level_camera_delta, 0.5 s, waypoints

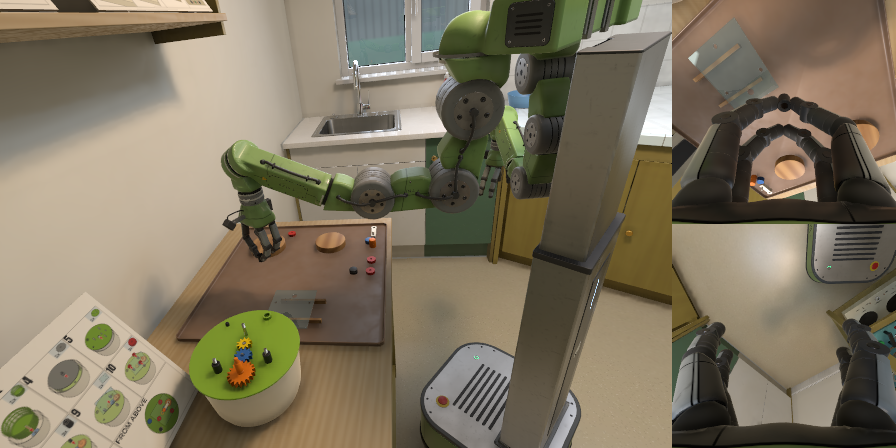R 536 612 1251, 0 100 0, -71 0 -70, 126, tips 18 -74 147, 18 74 147, -18 74 147, -18 -74 147. L -246 502 782, 0 100 0, -76 -1 65, 9, tips 18 12 147, 18 -13 146, -18 -6 146, -18 6 146. Base. Camera 647, -6 49 87, 99 12 0

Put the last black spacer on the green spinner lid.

R500500500i500500500m500500500r500500500 L498469362500426499491t500493497i500511496m500508496r500492496 B500500500
